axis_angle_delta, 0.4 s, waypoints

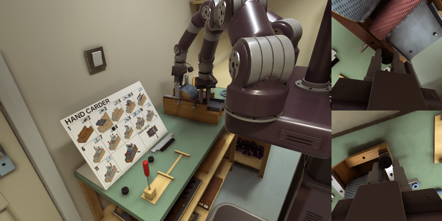R 581 -325 145, 14 -3 -99, -9 -100 2, 28. L 354 -210 138, 1 0 -100, -78 -62 -1, 23. Base. Camera -3 625 581, 52 -71 -48, -83 -56 -7

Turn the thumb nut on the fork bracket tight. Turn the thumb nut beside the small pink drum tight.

right position: 2.6 -0.3 0.1; rotation: -0.29 -0.19 -0.94 0.2; gripper: 2.7
left position: 0.0 0.1 0.0; rotation: 0.57 0.51 -0.64 0.1; gripper: 0.0
base: 0.0 0.0 0.0
